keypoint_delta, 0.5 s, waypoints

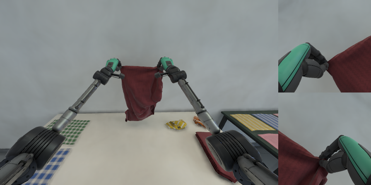R 141 121 678, -18 41 89, -9 -91 40, 0, tips 15 36 124, 22 48 125, 5 50 126, -13 47 122, -28 49 110. L -137 128 679, 18 42 89, -8 91 -41, 0, tips 17 -49 120, 16 -61 126, 4 -47 121, -12 -49 122, -28 -52 109. Base. Head 0 26. Camera 1546, 0 44 90, 100 0 0

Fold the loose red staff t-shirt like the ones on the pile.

R500557537502498502502498502t504534483i496480489m499491494r500500500l500501500 L499558537500499500500499500t502479487i504524491m500502499r500500500l500500500 B500500500
